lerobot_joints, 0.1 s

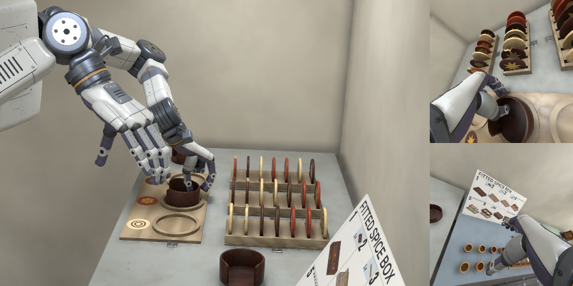R joints 74 46 -53 108 -124 95 -132, 587 -215 1137, 0 0 -100, 100 0 0, 96, tips 15 -12 123, 21 106 124, 4 106 125, -13 107 122, -28 104 102. L joints 28 68 -59 124 26 -90 111, 413 358 848, -3 -6 -100, -57 -82 7, 26, tips 15 -26 125, 24 -67 125, 6 -68 125, -10 -40 65, -22 -39 59. Torso joints 740. Base. Camera 1105 -1005 1511, -40 85 -33, 90 44 2
{"right_j1.pos": 74.2, "right_j2.pos": 46.0, "right_j3.pos": -52.7, "right_j4.pos": 107.6, "right_j5.pos": -123.8, "right_j6.pos": 94.8, "right_j7.pos": -131.7, "right_grip.pos": 100, "right_thumb_x.pos": 15.0, "right_thumb_y.pos": -12.0, "right_thumb_z.pos": 123.1, "right_index_x.pos": 21.1, "right_index_y.pos": 105.6, "right_index_z.pos": 124.2, "right_middle_x.pos": 4.0, "right_middle_y.pos": 106.3, "right_middle_z.pos": 125.3, "right_ring_x.pos": -12.5, "right_ring_y.pos": 106.7, "right_ring_z.pos": 121.6, "right_little_x.pos": -28.1, "right_little_y.pos": 104.4, "right_little_z.pos": 102.2, "left_j1.pos": 28.2, "left_j2.pos": 68.0, "left_j3.pos": -58.5, "left_j4.pos": 124.4, "left_j5.pos": 26.4, "left_j6.pos": -90.3, "left_j7.pos": 111.3, "left_grip.pos": 27, "left_thumb_x.pos": 15.1, "left_thumb_y.pos": -26.2, "left_thumb_z.pos": 124.6, "left_index_x.pos": 23.9, "left_index_y.pos": -67.1, "left_index_z.pos": 125.2, "left_middle_x.pos": 6.5, "left_middle_y.pos": -67.7, "left_middle_z.pos": 125.1, "left_ring_x.pos": -9.9, "left_ring_y.pos": -39.8, "left_ring_z.pos": 65.2, "left_little_x.pos": -21.7, "left_little_y.pos": -38.9, "left_little_z.pos": 59.3, "t1.pos": 740.1, "forward.pos": 0.0, "left.pos": 0.0, "turn_left.pos": 0.0}

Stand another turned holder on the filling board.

{"right_j1.pos": 74.2, "right_j2.pos": 46.0, "right_j3.pos": -52.7, "right_j4.pos": 107.7, "right_j5.pos": -123.8, "right_j6.pos": 94.8, "right_j7.pos": -131.7, "right_grip.pos": 100, "right_thumb_x.pos": 14.9, "right_thumb_y.pos": -12.0, "right_thumb_z.pos": 123.1, "right_index_x.pos": 21.1, "right_index_y.pos": 105.6, "right_index_z.pos": 124.3, "right_middle_x.pos": 3.9, "right_middle_y.pos": 106.3, "right_middle_z.pos": 125.3, "right_ring_x.pos": -12.6, "right_ring_y.pos": 106.7, "right_ring_z.pos": 121.6, "right_little_x.pos": -28.1, "right_little_y.pos": 104.3, "right_little_z.pos": 102.2, "left_j1.pos": 29.3, "left_j2.pos": 69.0, "left_j3.pos": -57.3, "left_j4.pos": 126.2, "left_j5.pos": 28.3, "left_j6.pos": -91.9, "left_j7.pos": 110.7, "left_grip.pos": 28, "left_thumb_x.pos": 15.0, "left_thumb_y.pos": -26.3, "left_thumb_z.pos": 124.6, "left_index_x.pos": 23.9, "left_index_y.pos": -67.2, "left_index_z.pos": 125.2, "left_middle_x.pos": 6.4, "left_middle_y.pos": -67.6, "left_middle_z.pos": 125.1, "left_ring_x.pos": -9.9, "left_ring_y.pos": -39.8, "left_ring_z.pos": 66.0, "left_little_x.pos": -21.2, "left_little_y.pos": -38.9, "left_little_z.pos": 58.7, "t1.pos": 740.1, "forward.pos": 0.0, "left.pos": 0.0, "turn_left.pos": 0.0}
